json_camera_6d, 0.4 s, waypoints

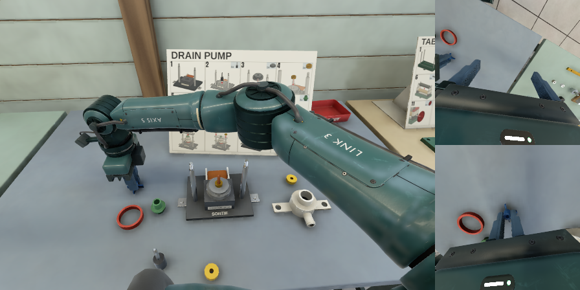R -217 97 552, 0 75 67, -7 -66 74, 15. L -436 66 301, 0 75 67, -96 18 -20, 110. Base. Head -16 42. Camera 1263, 0 -75 -67
{"right": {"position": [-0.217, 0.097, 0.552], "rotation": [-0.997, 0.045, -0.056, -0.072, -0.664, 0.745], "gripper": 0.015}, "left": {"position": [-0.436, 0.066, 0.301], "rotation": [0.271, 0.641, -0.718, -0.963, 0.181, -0.202], "gripper": 0.110}, "base": [0.000, 0.000, 0.000], "head": [-0.274, 0.729]}

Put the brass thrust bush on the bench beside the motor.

{"right": {"position": [-0.216, 0.096, 0.551], "rotation": [-0.998, 0.045, -0.050, -0.068, -0.665, 0.744], "gripper": 0.028}, "left": {"position": [-0.435, 0.066, 0.301], "rotation": [0.271, 0.641, -0.718, -0.962, 0.181, -0.202], "gripper": 0.110}, "base": [0.000, 0.000, 0.000], "head": [-0.269, 0.729]}
